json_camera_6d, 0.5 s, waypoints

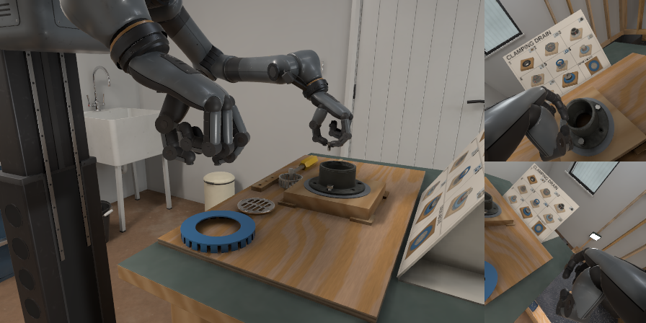R -48 5 406, 1 96 27, 96 6 -26, 9, tips 17 29 107, 25 64 109, 6 44 75, -13 40 67. L 214 -36 816, -10 98 16, -84 -17 51, 1, tips 17 -33 107, 25 -57 109, 6 -44 68, -13 -41 60. Base. Camera 319, 0 -96 -27
{"right": {"position": [-0.048, 0.005, 0.406], "rotation": [0.270, -0.259, 0.927, 0.963, 0.063, -0.263], "gripper": 0.009, "thumb": [0.017, 0.029, 0.107], "index": [0.025, 0.064, 0.109], "middle": [0.006, 0.044, 0.075], "ring": [-0.013, 0.040, 0.067]}, "left": {"position": [0.214, -0.036, 0.816], "rotation": [-0.526, 0.084, -0.846, -0.845, -0.168, 0.508], "gripper": 0.001, "thumb": [0.017, -0.033, 0.107], "index": [0.025, -0.057, 0.109], "middle": [0.006, -0.044, 0.068], "ring": [-0.013, -0.041, 0.060]}, "base": [0.000, 0.000, 0.000]}

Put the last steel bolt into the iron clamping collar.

{"right": {"position": [-0.048, 0.005, 0.405], "rotation": [0.270, -0.260, 0.927, 0.963, 0.063, -0.263], "gripper": 0.009, "thumb": [0.017, 0.029, 0.107], "index": [0.026, 0.064, 0.109], "middle": [0.006, 0.044, 0.075], "ring": [-0.013, 0.040, 0.067]}, "left": {"position": [0.280, 0.008, 0.784], "rotation": [-0.918, -0.146, -0.369, -0.324, -0.263, 0.909], "gripper": 0.000, "thumb": [0.018, -0.037, 0.105], "index": [0.025, -0.053, 0.108], "middle": [0.006, -0.044, 0.066], "ring": [-0.013, -0.042, 0.058]}, "base": [0.000, 0.000, 0.000]}
